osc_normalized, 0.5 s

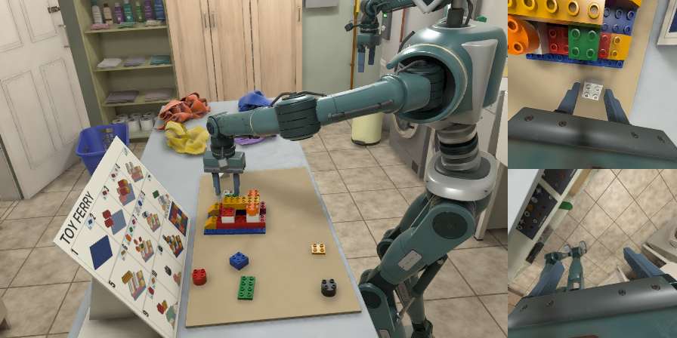R 346 -333 249, 0 0 -100, 0 -100 0, 110. L 513 381 37, 1 -1 -100, 93 37 0, 45. Base. Camera -108 1189 644, 48 -74 -47, -85 -52 -5

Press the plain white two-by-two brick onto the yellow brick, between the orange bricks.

[0.000, 0.000, 0.000, 0.000, 0.000, 0.000, -1.00, -0.002, 0.000, -0.050, 0.000, 0.000, 0.000, 0.18, 0.000, 0.000, 0.000]
